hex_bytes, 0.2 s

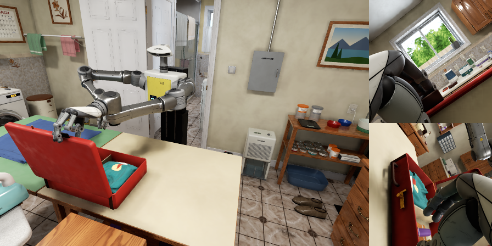R -489 513 1072, -12 85 -51, 67 -31 -68, 39, tips 14 23 134, 26 78 136, 7 78 135, -11 44 71. L -386 314 552, -26 71 -66, 27 71 65, 51, tips 9 5 134, 25 -62 136, 7 -62 135, -11 -43 71. Base. Camera 1497, 2 40 92, 100 -4 0

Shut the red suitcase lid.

8008008008008008009FE80080080080080080080080080080080080080B82E7BF7F07FE80282C800800800800800800800800800800800800800800800
